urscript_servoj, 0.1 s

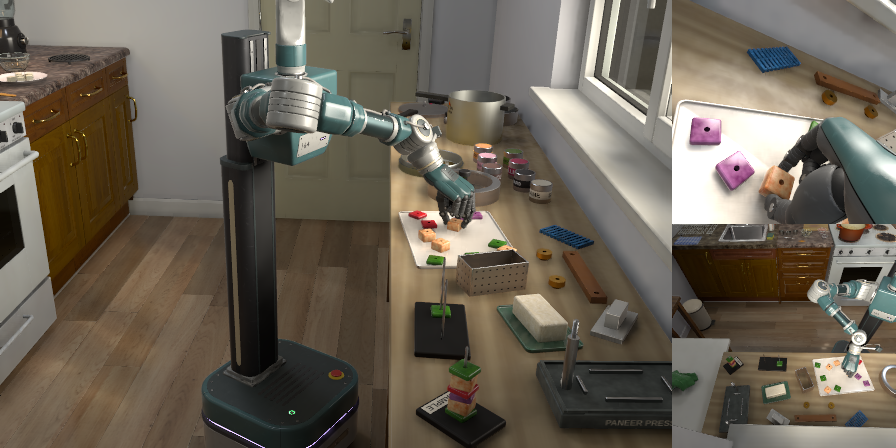R joints 112 36 -117 117 61 -57 89, 528 -23 886, -2 10 -99, 99 10 -1, 12, tips 15 28 124, 15 67 126, 6 44 66, -9 40 59, -21 39 53. Torso joints 587. Base. Camera 1142 -1424 1500, -51 77 -38, 83 56 1
servoj([1.9546, 0.6362, -2.0436, 2.0412, 1.0694, -0.9932, 1.5464])
rq_move(222)
set_thumb([0.015, 0.028, 0.124])
set_index([0.015, 0.067, 0.126])
set_middle([0.006, 0.044, 0.066])
set_ring([-0.009, 0.040, 0.059])
set_little([-0.021, 0.039, 0.053])
set_torso([0.587])
set_base([0.000, 0.000, 0.0000])

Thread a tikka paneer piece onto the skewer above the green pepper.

servoj([1.9893, 0.6388, -2.0300, 2.0396, 1.1208, -1.0031, 1.5185])
rq_move(255)
set_thumb([0.016, 0.038, 0.121])
set_index([0.016, 0.057, 0.123])
set_middle([0.006, 0.044, 0.064])
set_ring([-0.009, 0.041, 0.057])
set_little([-0.021, 0.040, 0.053])
